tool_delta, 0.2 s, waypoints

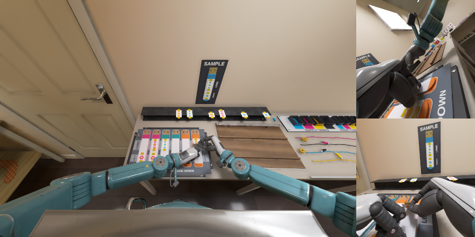R 119 581 311, -74 60 30, 18 -26 95, 0, tips 16 39 123, 17 50 124, 7 45 63. L 102 609 252, 51 81 30, -70 59 -40, 0, tips 21 -44 80, 17 -49 125, 6 -44 75. Base. Head 0 50. Camera 628, 0 77 64, 100 0 0

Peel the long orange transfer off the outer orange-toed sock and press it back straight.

R501502498t502507498i502492497m500500500 L500501502500500500500t500500500i500502499m500500500 B500500500 E495495
